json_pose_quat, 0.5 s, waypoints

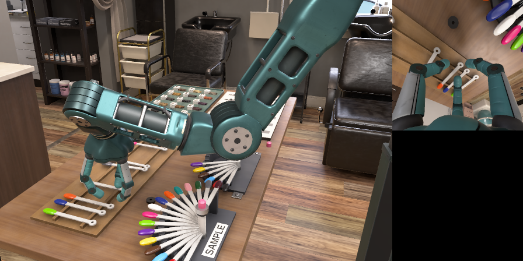R 505 24 956, 4 -3 -100, 5 100 -3, 38, tips 0 -27 153, 24 14 153, -24 14 153. Base. Camera 208 641 1401, 16 -90 -42, -98 -18 0
{"arm": {"position": [0.505, 0.024, 0.956], "rotation": [0.021, 0.023, 0.999, -0.015], "gripper": 0.038, "thumb": [0.000, -0.027, 0.153], "index": [0.024, 0.014, 0.153], "middle": [-0.024, 0.014, 0.153]}, "base": [0.000, 0.000, 0.000]}

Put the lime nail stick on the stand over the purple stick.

{"arm": {"position": [0.573, 0.086, 0.949], "rotation": [0.000, 0.085, 0.996, -0.003], "index": [0.023, 0.014, 0.153]}}
